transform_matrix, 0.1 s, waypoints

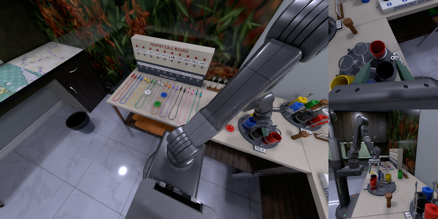R 353 -416 127, -15 -62 -77, -97 24 0, 64. Base. Camera -102 25 699, 53 21 -82, 37 -93 0
matrix: -0.186 -0.971 -0.150 0.353 -0.751 0.239 -0.615 -0.416 0.633 -0.002 -0.774 0.127; gripper: 0.064
base: 0.000 0.000 0.000

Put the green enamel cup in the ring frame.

matrix: -0.136 -0.985 -0.103 0.365 -0.789 0.171 -0.590 -0.412 0.598 0.001 -0.801 0.141; gripper: 0.076
